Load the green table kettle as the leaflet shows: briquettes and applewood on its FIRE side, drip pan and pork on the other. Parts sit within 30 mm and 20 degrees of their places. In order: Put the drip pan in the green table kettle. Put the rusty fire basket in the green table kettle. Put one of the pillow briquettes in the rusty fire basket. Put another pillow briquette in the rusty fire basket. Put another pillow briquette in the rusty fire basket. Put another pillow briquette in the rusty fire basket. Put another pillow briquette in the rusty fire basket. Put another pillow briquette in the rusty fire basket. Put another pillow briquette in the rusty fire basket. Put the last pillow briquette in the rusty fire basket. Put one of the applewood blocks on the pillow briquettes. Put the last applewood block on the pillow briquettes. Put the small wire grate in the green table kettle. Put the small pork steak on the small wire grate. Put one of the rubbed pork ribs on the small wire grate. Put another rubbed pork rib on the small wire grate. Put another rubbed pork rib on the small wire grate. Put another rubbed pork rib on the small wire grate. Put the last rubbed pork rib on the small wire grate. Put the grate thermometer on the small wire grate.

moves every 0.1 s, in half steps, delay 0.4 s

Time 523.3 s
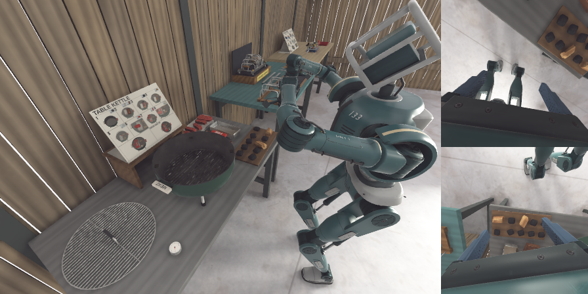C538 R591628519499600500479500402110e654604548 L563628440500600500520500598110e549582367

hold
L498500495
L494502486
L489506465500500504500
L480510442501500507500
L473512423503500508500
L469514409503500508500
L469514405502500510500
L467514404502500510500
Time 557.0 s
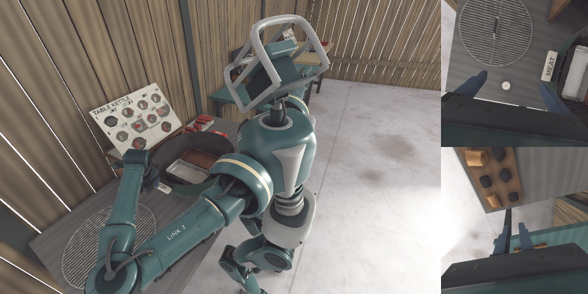C538 R557645569510598515416500554019e598602503 L420640365474595516552500585110e447600283

R499576502500500500535
R501576503
R499566502
R499558502
R500558500
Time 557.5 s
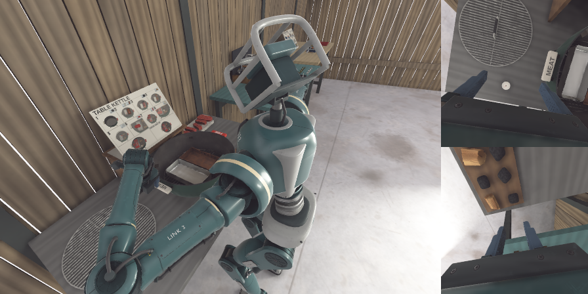C538 R557653569510598515416501554043e599602503 L420640365474595516552500585110e447600283

R499556502
R499556502
R499556502
R500560500
R499568502
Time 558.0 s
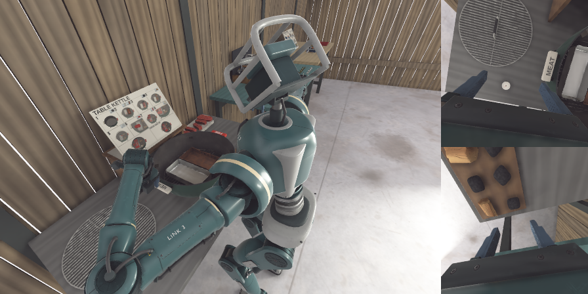C538 R556671569510598514416501554064e598604503 L420640365474595516552500585110e447600283

R499574502
R499558502
R500534500
R500512500502502501500
hold
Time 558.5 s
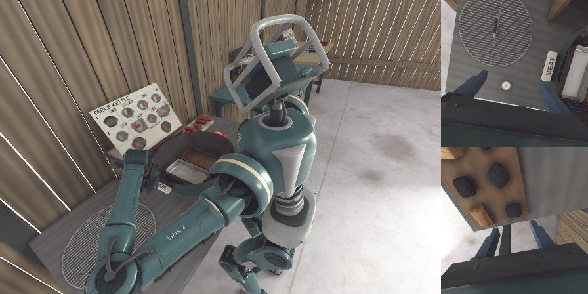C538 R556688570510599514416501554064e593605505 L420640365474595516552500585110e447600283

hold
R500500500
hold
R500504500500498500500
R500510500
R502518501500498500500
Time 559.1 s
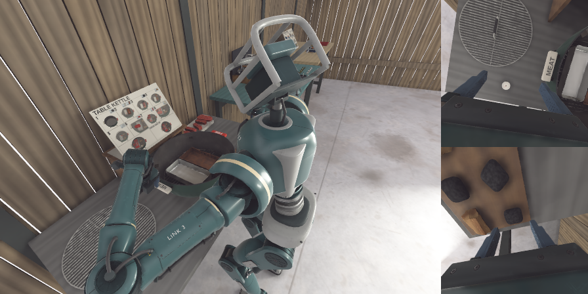C538 R556695570510598515416500555064e589606506 L420640365474595516552500585110e447600283

R502528501500496500500e482500509
R502532501500496500500e477500509
R501528503e485510503
R502526501500498500500e490512502
R500524500
R499520502
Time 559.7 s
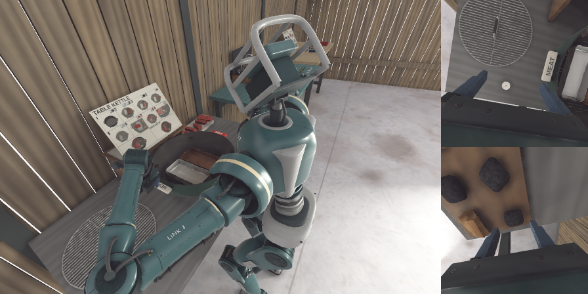C538 R556699570509598515415500553064e588607507 L420640365474595516552500585110e447600283

R500522500
R500518500
R500514500
R500508500500500500460
R500506500500500500460
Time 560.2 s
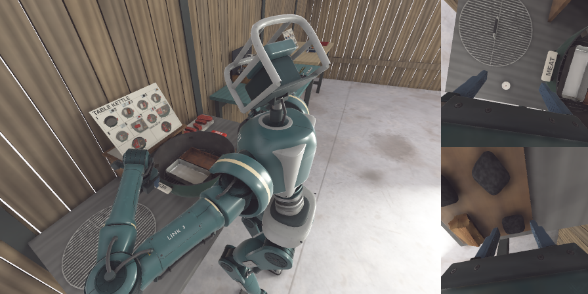C538 R556705570509599515414500551064e584609508 L420640365474595516552500585110e447600283

R500502500500500500460
R500500500500500500460
R500500500500500500490
R500500500500500500490
R500500500500500500490
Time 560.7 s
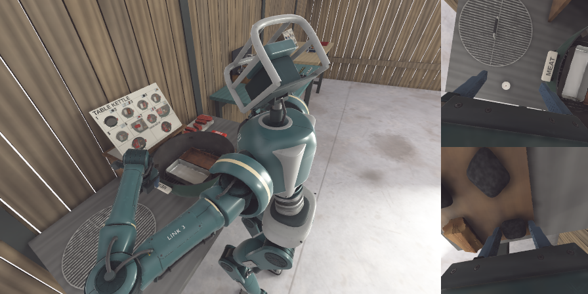C538 R556709570509599515414500551052e582611509 L420640365474595516552500585110e447600283

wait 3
R500492500
R500482500
R497464496
R489448490
R475440475
R457440462
